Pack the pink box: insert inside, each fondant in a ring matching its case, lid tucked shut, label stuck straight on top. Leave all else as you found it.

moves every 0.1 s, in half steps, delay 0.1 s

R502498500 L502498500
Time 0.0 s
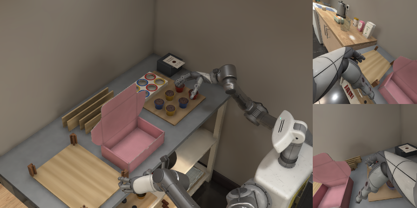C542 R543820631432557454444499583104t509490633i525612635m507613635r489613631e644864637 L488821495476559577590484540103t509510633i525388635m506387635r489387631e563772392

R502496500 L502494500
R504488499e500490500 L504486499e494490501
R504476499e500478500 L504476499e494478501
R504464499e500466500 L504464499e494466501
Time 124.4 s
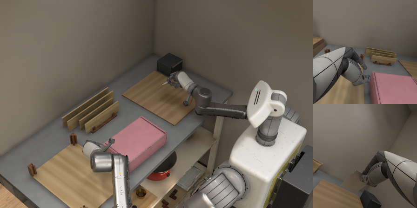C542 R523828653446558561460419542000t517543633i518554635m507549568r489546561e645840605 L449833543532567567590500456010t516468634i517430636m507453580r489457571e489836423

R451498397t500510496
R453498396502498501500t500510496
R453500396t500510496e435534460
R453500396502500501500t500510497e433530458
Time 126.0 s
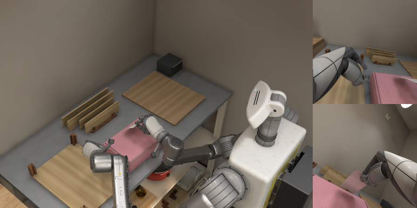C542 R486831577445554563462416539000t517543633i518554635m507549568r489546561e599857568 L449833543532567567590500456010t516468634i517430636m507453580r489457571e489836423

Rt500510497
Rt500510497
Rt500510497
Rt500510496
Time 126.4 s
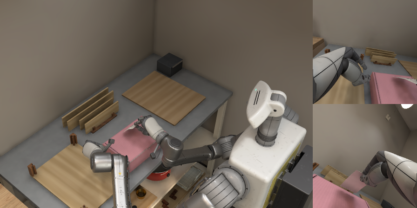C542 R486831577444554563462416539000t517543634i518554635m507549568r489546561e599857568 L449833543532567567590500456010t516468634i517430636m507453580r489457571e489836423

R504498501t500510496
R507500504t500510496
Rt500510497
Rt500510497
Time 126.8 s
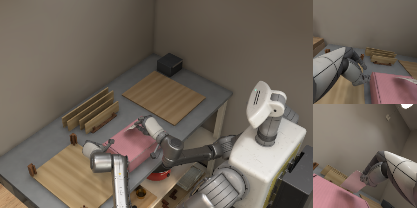C542 R487831578444554563462416539000t517542633i518554635m507549568r489546561e600857569 L449833543532567567590500456010t516468634i517430636m507453580r489457571e489836423

Rt500510497
Rt500511496
R503500497498500500500t500510496
R504504493497500503500t500510496
R507512488495500505500t500510497
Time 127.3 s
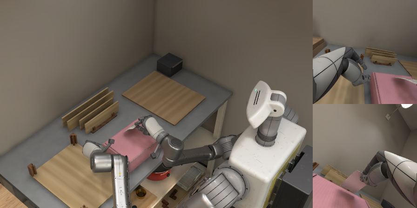C542 R487832577444555562463416540000t517542633i518554635m507549568r489546561e600858568 L449833543532567567590500456010t516468634i517430636m507453580r489457571e489836423

R510522489t500510497
R512530491t500510497
R514532490t500510496e514506499
R516532490t500510496e514506499 L508500508
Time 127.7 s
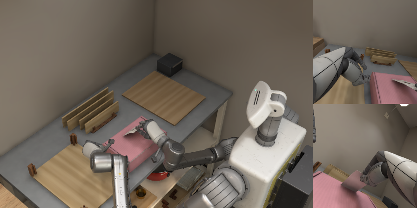C542 R489837575443554562464416541000t517543633i518554635m507549568r489546561e603859566 L449833543532567567590500456010t516468634i517430636m507453580r489457571e489836423

R516530490t500510496e514506497 L522506526496504499500
R514530490t500510497e513506495 L538514549493506497500
R512530491t500510497 L555522569489508498500
R509530494t500510497 L565526583487508497500
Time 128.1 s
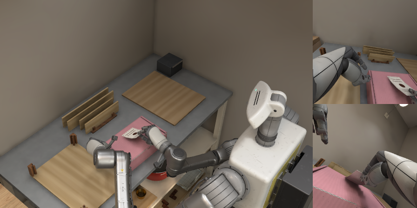C542 R491844572443554562464416541000t517542633i518554635m507549568r489546561e606861566 L455836551536569563588497453010t516468634i517430636m507453580r489457571e489837431

R507524496t500510496 L571528590487510497500
R506516499t500510496 L571530592487510497500
R506512499t500510496 L573532592487510497500e503500590
R504508499t500510497 L570534586489508498500e510502584
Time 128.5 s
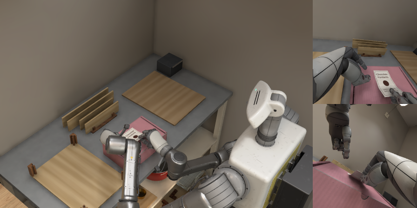C542 R492848572443554562464416541000t517542633i518554635m507549568r489546561e608862565 L469843570542574553585490448010t516468634i517430636m507453580r489457571e489839449

Rt500510497 L563536574e520510569
Rt500510497 L550538554498502500500
Rt500510497 L530538530
Rt500510496i502488495 L513530511
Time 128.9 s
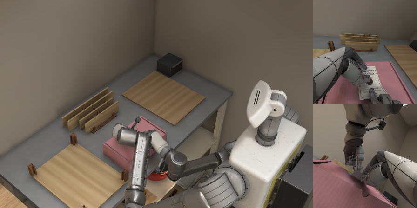C542 R492849572443555562464416541000t517543633i518554635m507549568r489546561e608862565 L479851581543575550583488446010t516468634i517430636m507453580r489457571e493841459

Rt500510496
Rt500510496 Li499499500
Rt500511497i502489496 Lt500501500
Rt500511497 L504508499
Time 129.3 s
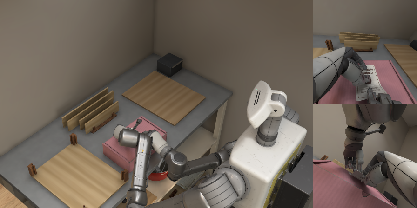C542 R492849572443554562464416541000t517542633i518554635m507549568r489546561e608862565 L479852582543575551583489446009t516468634i517431635m507453581r489457571e494842459

Rt500506498i501493497 Li498499500
Rt500501499i500498499 Li498498500
R502496500t500499500i500500499
Rt500499500i500501500
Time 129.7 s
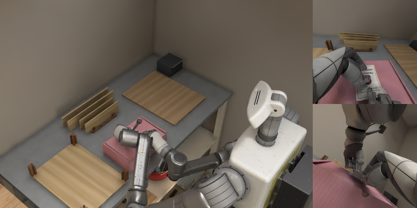C542 R492849572443555562464416541000t517542633i518555635m507549568r489546561e608862565 L479852582543575551583489446010t515468634i517431635m507453581r489457571e494842459

R502494500t500499500 Lt500496499i500503499m500500499r500500499
R504492499t500499499i500501500 Lt501491498i501508498m500500497r500500497
R504492499t499496500i499504500 Lt501487497i502513497m500500496
R504492499t499491499i499511500m500500502r500498504 Lt501489497r500500497
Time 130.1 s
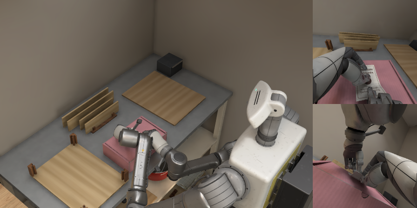C542 R492848572443555562464416541000t516537634i518556635m507549568r489546561e608862565 L480853582543575550583489446000t517462633i518438633m507453578r489457569e494842459

Rt498490500i498512501m500499508r500499506 Lt499506502i499492502m500500502r500500502
R506496499t499490500m500499505r500499506 Lt498512503r500500503
Rt499493500m500499508r500499506 Lt497514504i498489503
R503498497m500500506r500499505 Lt498512502i498491502
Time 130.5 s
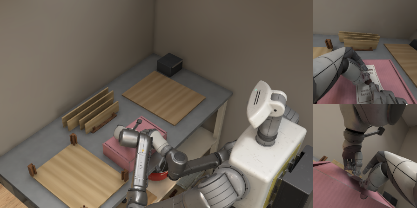C542 R492847572443554562464416541015t515526634i517567636m507547574r489545567e608862565 L480853582543575550583488446005t516465634i518436634m507453580r489457571e494842459

Rt500499500r500499504 Li498491502
R503498497 Lt499507501i498490502
Rt500502501m500500501
R503498497t501503501 Lt500502500i498489502
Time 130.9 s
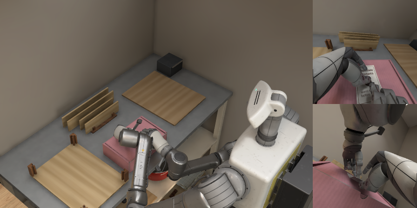C542 R492848572443554562464416541016t514525634i516568636m507547579r489544571e608862565 L480852582543575550583489446013t515473635i517435634m507453580r489457571e494842459

R503498497t501504500 Lt500500499i498489503
Rt501504500 Lt501497500i498488503
Rt501504499 Lt501495500i498487503
Li497487503
